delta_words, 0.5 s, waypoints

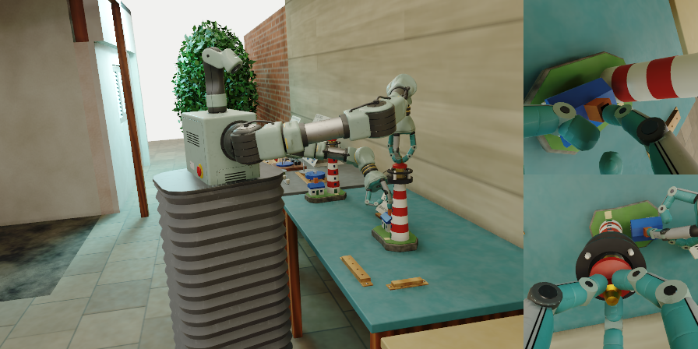R 451 324 1443, -1 100 1, 57 0 82, 10, tips 0 -12 146, 14 2 146, -10 9 146. L 441 523 1539, 25 66 -71, 22 -75 -62, 9, tips 0 0 147, 16 -10 108, -16 -9 109. Base. Camera 643, -2 23 97, 100 7 0

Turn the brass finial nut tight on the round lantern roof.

R right 2 cw 10 close 10t500502499i495499499m503498499 L left 1 down 11 away 1 tipaway 1 open 7t500490494i500500500m500500500 B500500500
